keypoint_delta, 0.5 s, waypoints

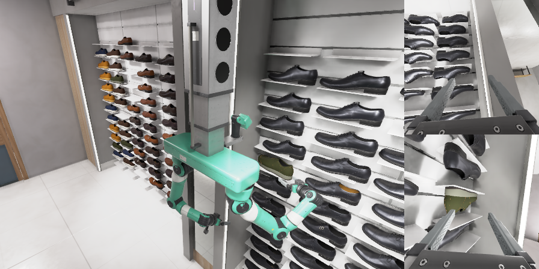R 503 770 1120, -18 21 96, -98 0 -18, 80. L 141 1123 1166, 55 57 61, -74 -1 67, 80. Base. Camera 2041, 0 39 92, 100 0 0

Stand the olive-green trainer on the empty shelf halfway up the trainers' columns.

R563522588483493505485494493 L500500501 B500500500
